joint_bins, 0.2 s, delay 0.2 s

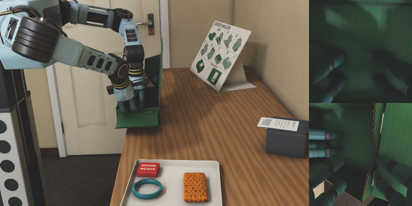R joints 97 64 -124 125 -84 32 -46, 383 -105 87, 9 60 -80, 13 -80 -59, 40, tips 19 -28 131, 19 28 131, -19 29 131, -19 -28 131. L joints 77 27 -104 104 -107 74 -7, 398 56 18, 1 0 -100, 4 -100 0, 40, tips 18 28 131, 19 -28 131, -19 -28 131, -19 29 131. Torso joints 724. Base. Camera 530 -1318 534, -4 94 -34, 100 3 -5

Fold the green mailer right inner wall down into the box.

134 139 134 131 144 141 117 105 128 128 128 128 128 128 128 128 128 128 128 128 127 128 128 127 128 127 127 92 128 128 128 128 128 128 128 128 128 128 128 128 128 128 128 128
